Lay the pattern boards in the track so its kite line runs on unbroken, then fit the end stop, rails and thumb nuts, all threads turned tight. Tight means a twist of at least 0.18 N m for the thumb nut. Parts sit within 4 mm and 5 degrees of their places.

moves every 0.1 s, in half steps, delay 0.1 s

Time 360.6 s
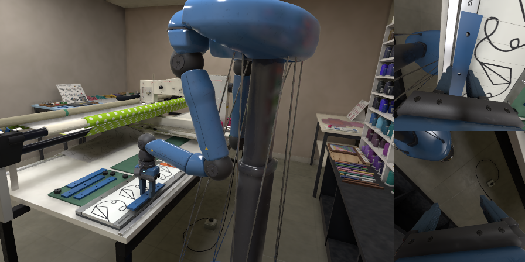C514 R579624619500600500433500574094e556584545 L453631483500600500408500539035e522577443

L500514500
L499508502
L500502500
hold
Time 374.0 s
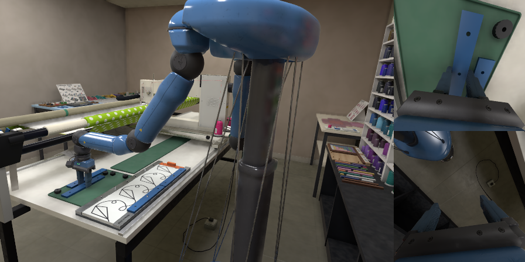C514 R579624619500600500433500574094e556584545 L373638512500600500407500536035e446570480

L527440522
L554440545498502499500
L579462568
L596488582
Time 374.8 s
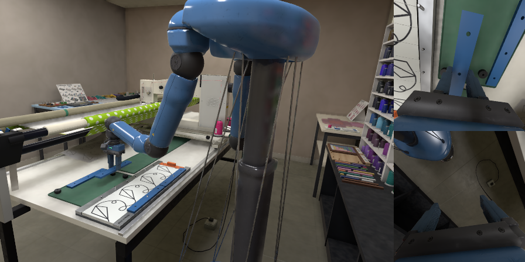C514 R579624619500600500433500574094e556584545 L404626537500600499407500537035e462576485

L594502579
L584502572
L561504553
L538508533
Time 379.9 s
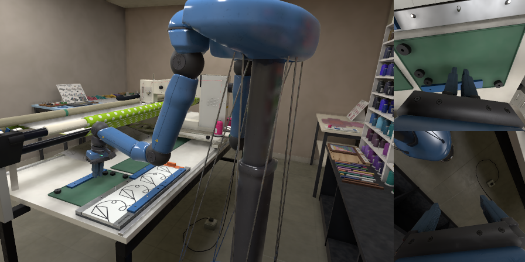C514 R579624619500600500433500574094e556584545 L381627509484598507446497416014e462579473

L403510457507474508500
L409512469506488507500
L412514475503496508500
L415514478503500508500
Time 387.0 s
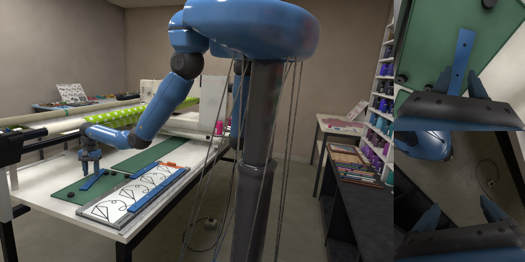C514 R579624619500600500433500574094e556584545 L376634524500600500400500502042e445568486

L500504500
hold
hold
hold
L500508500
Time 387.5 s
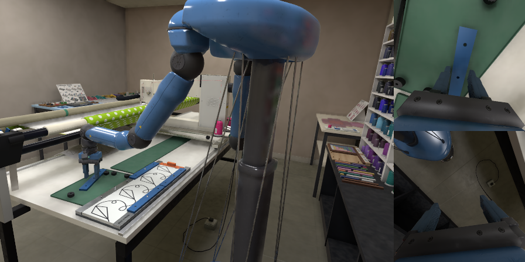C514 R579624619500600500433500574094e556584545 L376635524500600500400500502042e445568486

L500516500
L500516500
L500512500
L500508500
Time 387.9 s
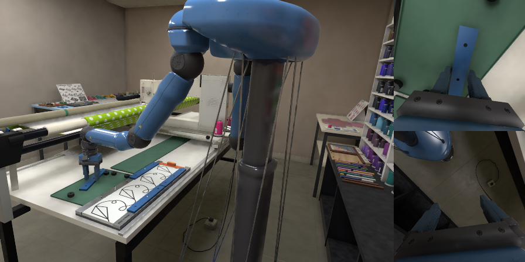C514 R579624619500600500433500574094e556584545 L376638524500600500400500502042e445567486

hold
hold
L500500500500502500485
hold
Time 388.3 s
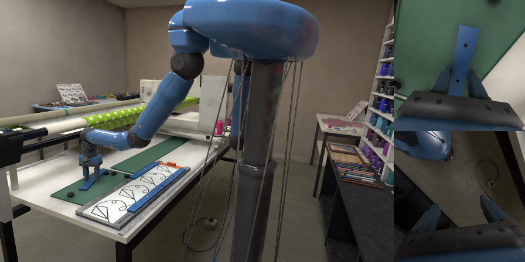C514 R579624619500600500433500574094e556584545 L376639525500600500400500502042e445567486

hold
hold
hold
hold
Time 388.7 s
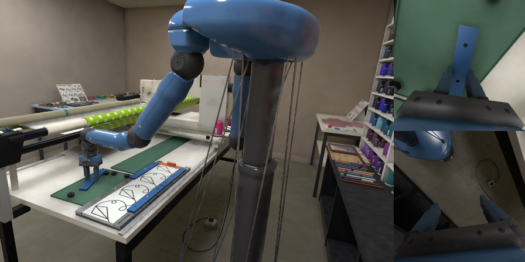C514 R579624619500600500433500574094e556584545 L376639525500600500400500503034e445567486

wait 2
L501478498
L504456495
L524440478500508500500
L547438456500518500500
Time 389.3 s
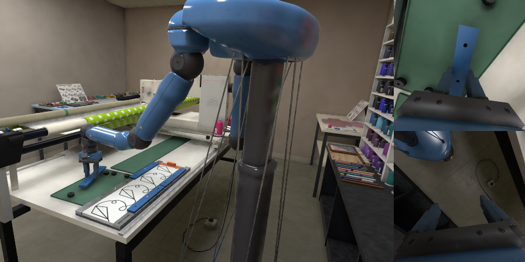C514 R579624619500600500433500574094e556584545 L377632524500600500400500504034e446568486

L571464434500526500500
L586492419500532500500
L584504418498532499500
L573506428498528499500
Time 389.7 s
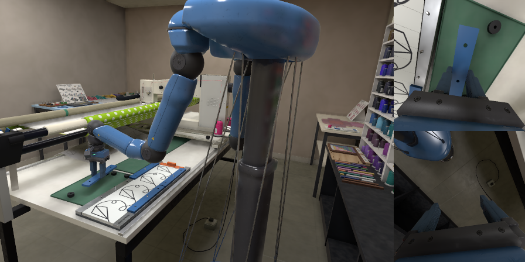C514 R579624619500600500433500574094e556584545 L392626508499600501403499524034e461578475

L555508448498522499500
L535510468499514497500
L517510483501506498500
L505508494500502500500
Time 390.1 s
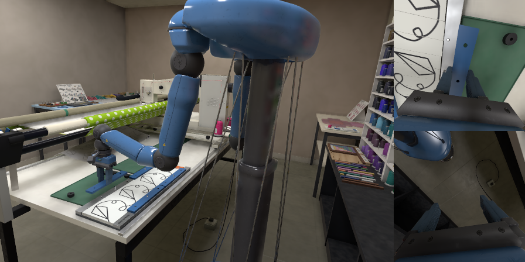C514 R579624619500600500433500574094e556584545 L403628498500600500407500538034e475583468

hold
hold
hold
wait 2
L516500494
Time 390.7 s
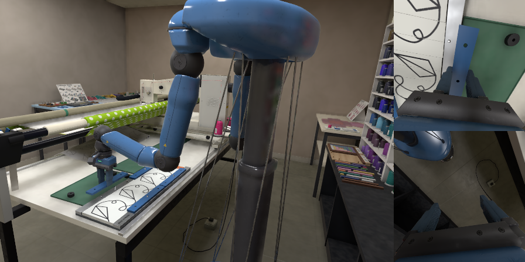C514 R579624619500600500433500574094e556584545 L403628498500600500408500538034e476583467

L530502487
L535502487
L532500488
L521500492
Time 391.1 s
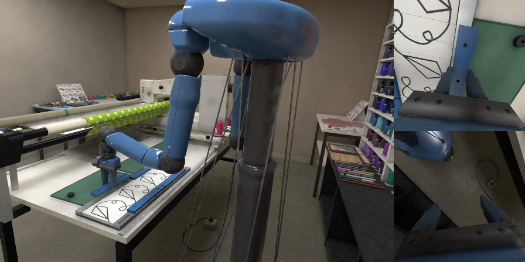C514 R579624619500600500433500574094e556584545 L409629496500600500408500538034e481584465

L511502496
L505506498
L500508500
L500512500
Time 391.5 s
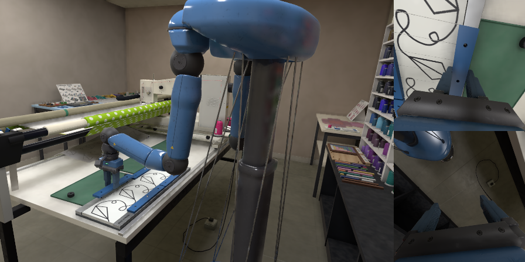C514 R579624619500600500433500574094e556584545 L411630495500600500408500538034e484584464

L500516500
L500518500
L500516500
hold
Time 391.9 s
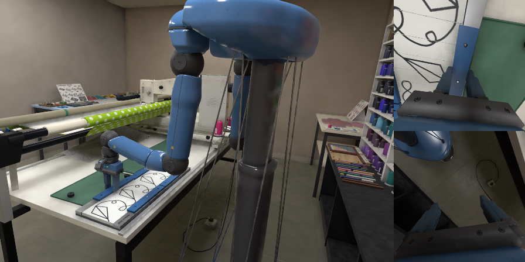C514 R579624619500600500433500574094e556584545 L411634495500600500408500538034e484584464

hold
L500502500500500500510
L500502500500500500509
hold
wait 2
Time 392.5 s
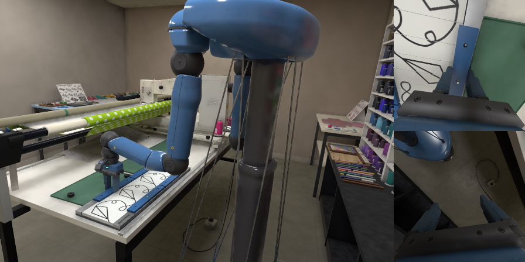C514 R579624619500600500433500574094e556584545 L411634495500600500408500538044e484584464

hold
L500494500
L498476499
L486460496500492500500
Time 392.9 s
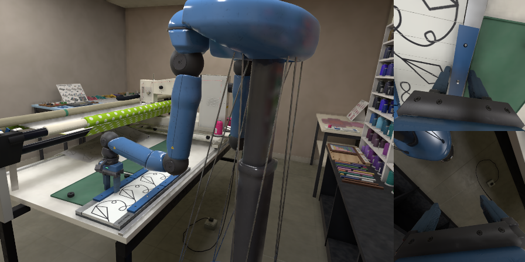C514 R579624619500600500433500574094e556584545 L411633495500600500408500538043e484584464

L443464489500460500500
L398480481500430500500
L376492478500416500500
L372498476500412500491
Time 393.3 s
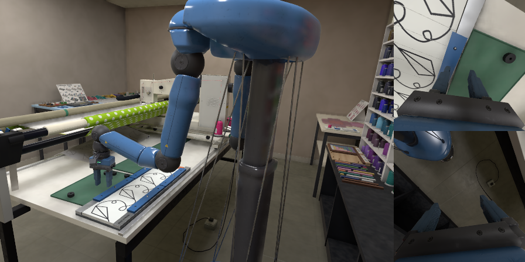C514 R580624619500600500433500574094e556584545 L399627493500600500401500510043e473582467

L381504476500418500500
L399510480499430502500
L433520487499452502500
L468526494499474502500
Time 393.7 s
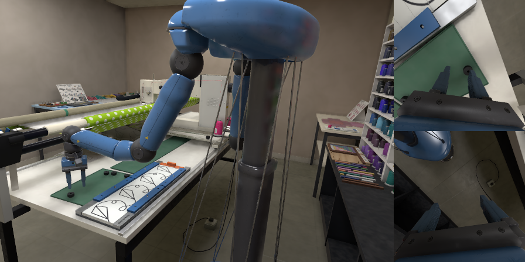C514 R579624619500600500433500574094e556584545 L371629488500600500415500447040e448573470

L487522499
L496514500
hold
hold
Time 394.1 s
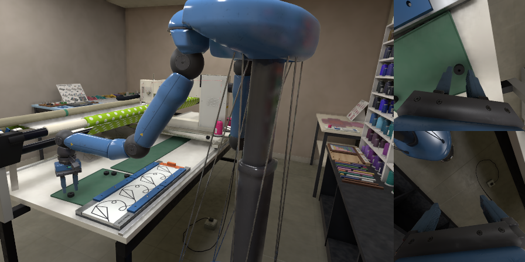C514 R579624619500600500433500574094e556584545 L369633487500600500419500441034e447572470

hold
L503512499
L503522499500498500500
L503524499
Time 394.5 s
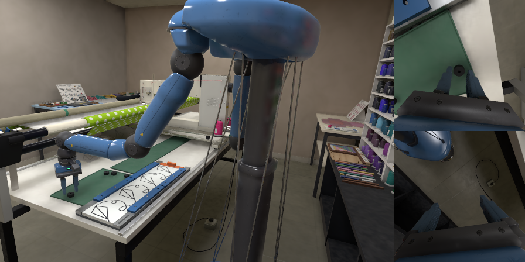C514 R579624619500600500433500574094e556584545 L369635487500600500419500441034e447572470

L500522500
hold
L500502500
hold
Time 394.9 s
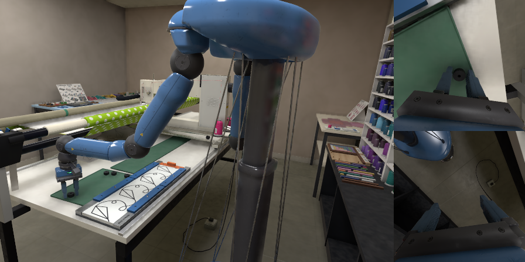C514 R579624619500600500433500574094e556584545 L369639487500600500420500441034e447572470

L502500501500500500483
L500500500
hold
hold
hold
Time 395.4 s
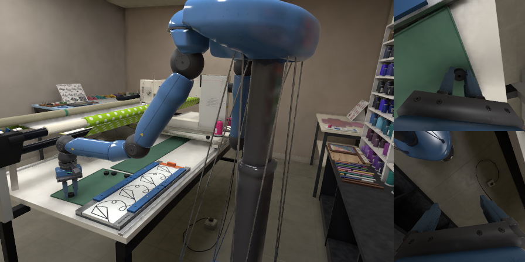C514 R579624619500600500433500574094e556584545 L369639487500600500420500441026e447572470

hold
L500500500500500500491
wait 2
L500478500
L505456504502504501500
L524440524500518500500
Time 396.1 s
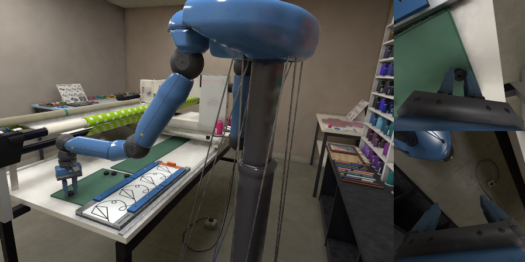C514 R579624619500600500433500574094e556584545 L369634487499600500419500442025e448573470

L547438546500534500500
L569462570500552500500
L587490589499564497500
L592502596499568497500
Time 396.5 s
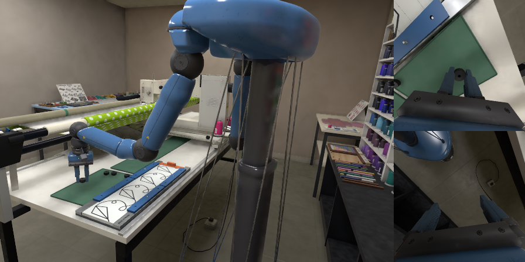C514 R579624619500600500433500574094e556584545 L381625499499600500405499468025e454576472

L592504596501570498500
L590504595503570499500
L591502593501570498500
L593502594500570500500
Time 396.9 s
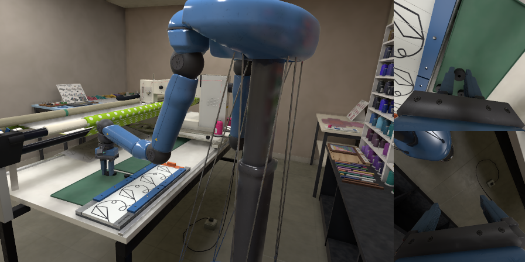C514 R579624619500600500433500574094e556584545 L401626520500600500402500521025e466579476

L592504596500568500500
L590502595501568498500
L590502595501570498500
L588502591501566498500
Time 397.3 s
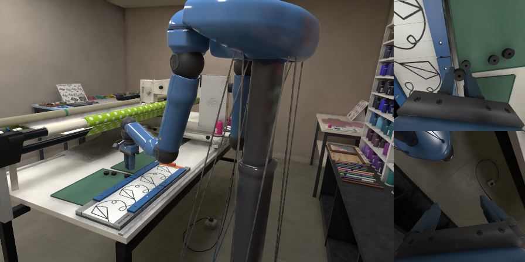C514 R579624619500600500433500574094e556584545 L422626541500600499426500568025e473580480

L578502583501560498500
L558502560503544499500
L537500539503528499500
L516500518
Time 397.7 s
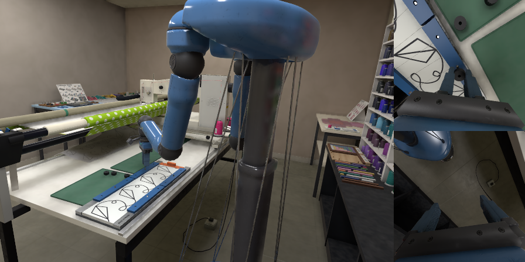C514 R579624619500600500433500574094e556584545 L437627556500600500458500591025e476579487

L505500504500504500500
L500500500
hold
B500500501
B501500508
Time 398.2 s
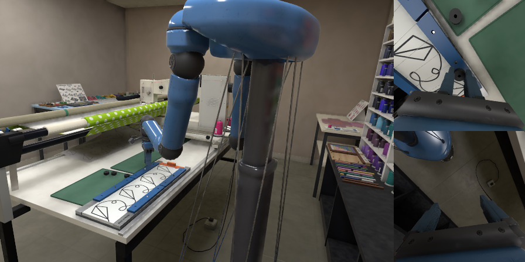C514 R579624619500600500433500574094e556584545 L438627558500600500462500592025e476579488

B502500520
B503500535
B503500547
B504501558
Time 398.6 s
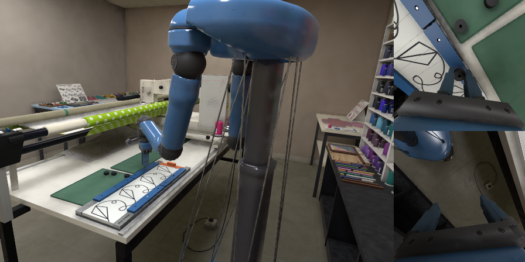C514 R571624622500600500429500570094e553584546 L434627552500600500456500590025e476579485

B505501565
B506501570
B505501571
B505501569
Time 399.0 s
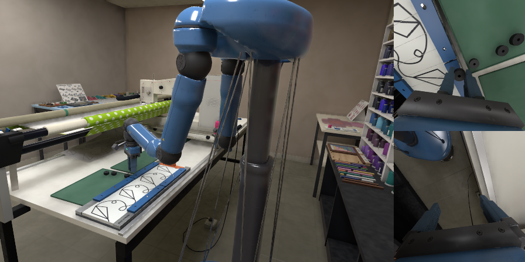C514 R543624626500600500416500555094e540584549 L422627531500600500440500580025e477579473

B505501564
B504501557
B503500547
B502500534
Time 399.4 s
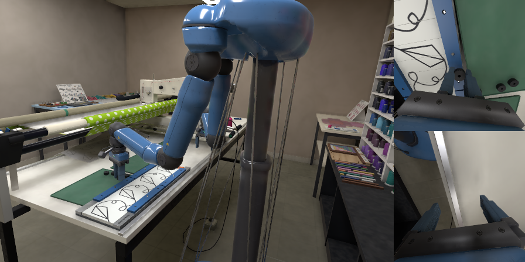C514 R514624625500600500407500537094e526584548 L414627507500600500425500566025e479579462

B502500520
hold
hold
hold
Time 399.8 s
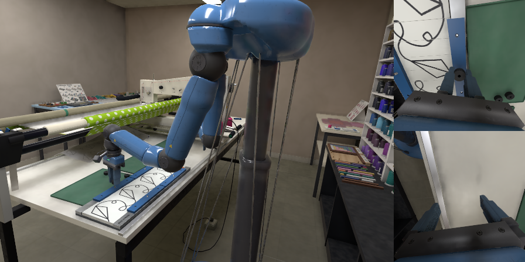C514 R504624623500600500405500530094e522584548 L413627499500600500420500561025e481579458

hold
hold
R481500484500488500460
R457500469500472500460
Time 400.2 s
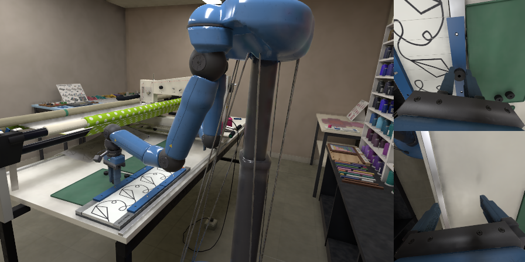C514 R504624623500600500405500530094e522584548 L413627499500600500421500561025e481579458

R429502449500454500460
R408502433500438500500
R400502425499432502500
R397502423499430502500
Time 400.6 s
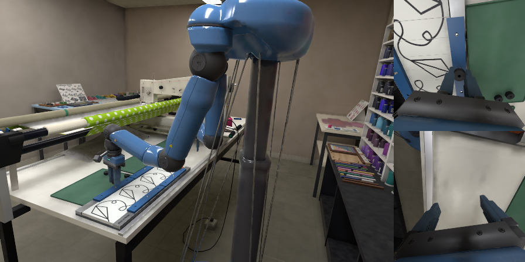C514 R487624611501600500400501490093e525584543 L413627499500600500421500561025e481579458

R396502425499430502460
R396502425499430502463
R394502424497430501500
R394502424497430501500
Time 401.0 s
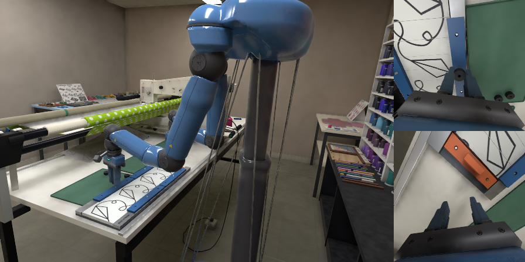C514 R467625596501600501416501446042e526584545 L413627499500600500421500561025e481579458

R394502424499430502500
R394502424499430502500
R394502424497430501500
R394500424497430501500
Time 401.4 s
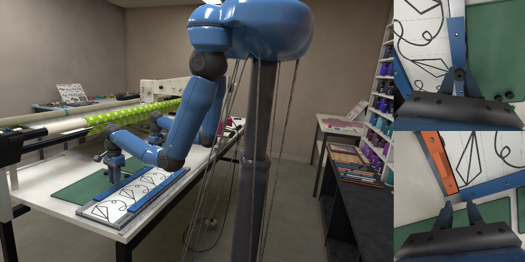C514 R443626579501600501455501411034e516584551 L413627499500600500421500561025e481579458

R394500424499430502500
R394502424499430502500
R394502424497430501500
R395502427497432501500
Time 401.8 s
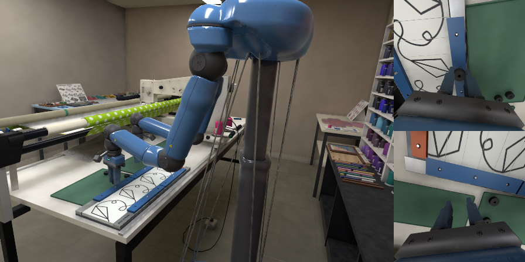C514 R417626561501600501514501401034e493580551 L413627499500600500421500561025e481579458

R403506433499438502500
R417512442499446502500
R445520461499464502500
R473526483499482502500
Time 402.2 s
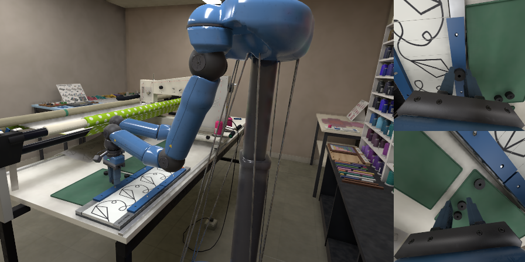C514 R399628548501600500552500415034e479574548 L413627499500600500421500561025e481579458

R491522496499492502500
R496510498
R498504499
hold
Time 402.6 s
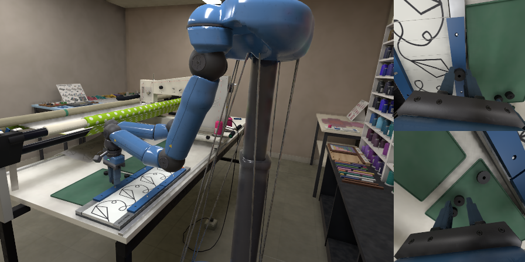C514 R396633545500600500560500420034e476572548 L413627499500600500421500561025e481579458

hold
hold
R502510501
R503522503500502500500
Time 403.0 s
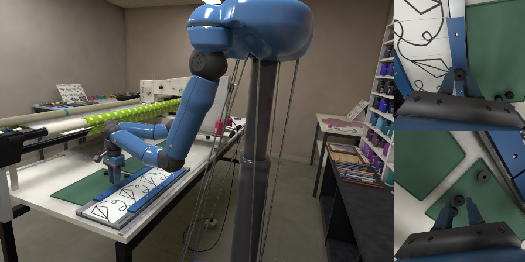C514 R395633545500600500559500420034e476572548 L413627499500600500421500561025e481579458

R501524503
R500520500
R501512498
hold
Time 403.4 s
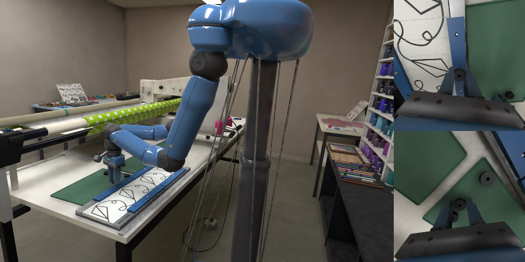C514 R396638546500600500559500419034e475572548 L413627499500600500421500561025e481579458

hold
R500498500500500500483
hold
R500500500
hold
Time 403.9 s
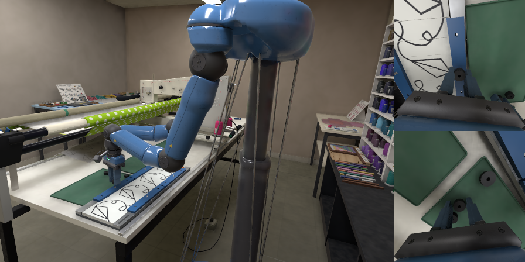C514 R396638546500600500559500419034e475572548 L413627499500600500421500561025e481579458

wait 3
R500500500500500500492
hold
hold
R500486500 L500500500500484500500
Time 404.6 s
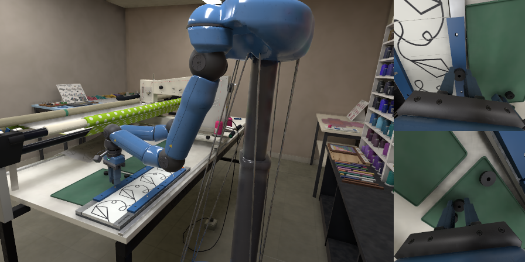C514 R396639545500600500559500419025e475572548 L413627499500600500421500561025e481579458

R500470500 L501500498500462500500
R502452501 L503498499500438500500
R502442501 L503498497500418500500
R500452500 L503500497500408500500
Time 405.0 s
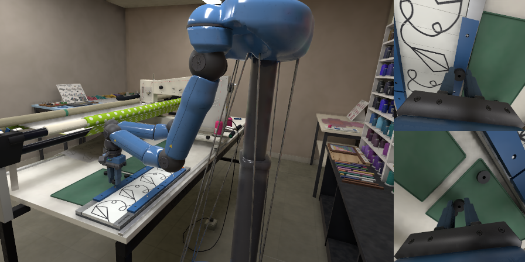C514 R396631546500600500559500419025e476572548 L413627499500600500404500529025e481579458

R500470500 L503500497500404500500
R500486500 L503498499500404500500
L501498498500404500500
L502500496500406500500
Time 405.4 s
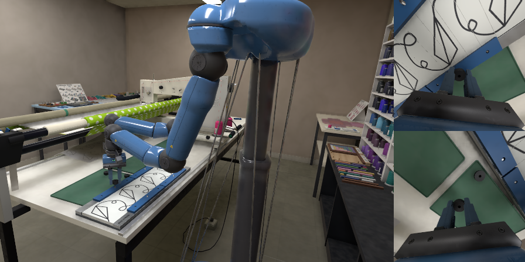C514 R396625546500600500559500419025e476572548 L414627498500600500410500457025e482579458

L503500497500406500500
L503500497500404500500
L503500497500404500500
L503498497500404500500
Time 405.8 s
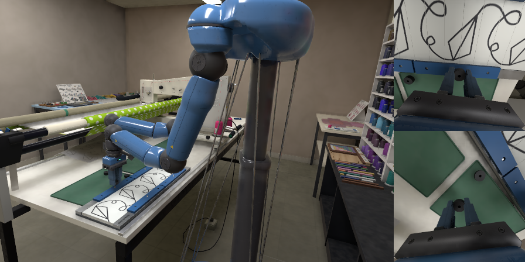C514 R396625546500600500559500419025e475572548 L415627498500600500470500405025e483579457

L503498497500404500500
L503500497500404500500
L503500497500406500500
L503500497500406500500
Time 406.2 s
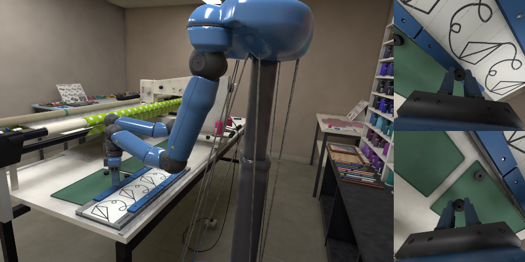C514 R396625546500600500559500419025e475572548 L415627497500600500533500406025e483580457

L503500497500404500500
L503498499500404500500
L503498499500404500500
L503500497500406500500
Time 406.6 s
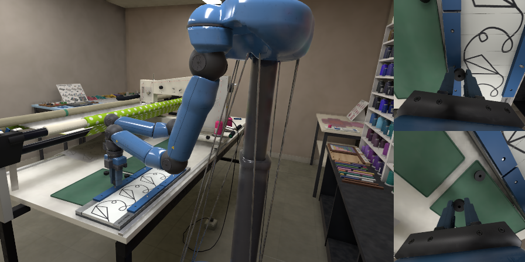C514 R396625546500600500559500419025e475572548 L416627497500600500588500452025e484580456

L503500497500406500500
L502500496500404500500
L502500496500406500500
L503498499499416502500
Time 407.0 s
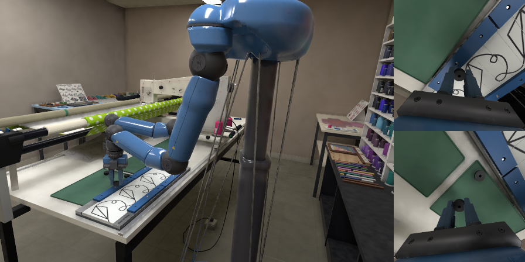C514 R396625546500600500559500419025e475572548 L416627496500600500597500523025e484580456

L503498499499430502500
L503502499500448500500
L501506498500466500500
L500508500500482500500
